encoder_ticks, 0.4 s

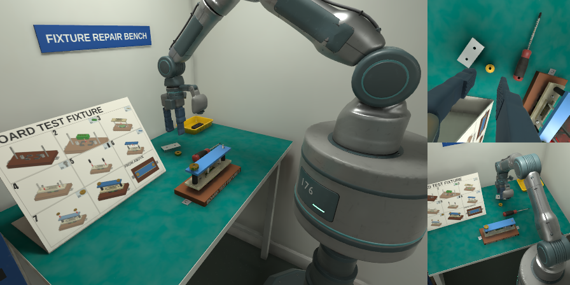R joints 49 52 84 1 49 -88, 435 -464 115, -5 8 -100, -62 78 9, 44. Torso joints 258. Base. Camera 589 408 483, -29 -85 -43, -95 32 0
2609,2636,3002,2062,2609,1043,44,258,0,0,2048

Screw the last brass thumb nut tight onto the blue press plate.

2609,2652,3000,2061,2594,1046,44,258,0,0,2048
